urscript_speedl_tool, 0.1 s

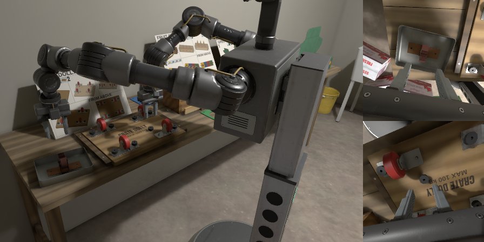R -122 639 1218, 1 100 0, -80 0 -59, 38. L -442 577 926, 0 100 0, 86 0 52, 52. Base. Camera 751, 2 48 88, 100 -4 0

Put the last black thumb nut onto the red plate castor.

speedl(in_tool([0.002, 0.003, 0.152, 0.00, 0.00, 0.00]), a=5) # right
rq_move(166) # right
speedl(in_tool([0.000, 0.000, 0.000, 0.00, 0.00, 0.00]), a=5) # left
rq_move(136) # left
set_base([0.000, 0.000, 0.00])
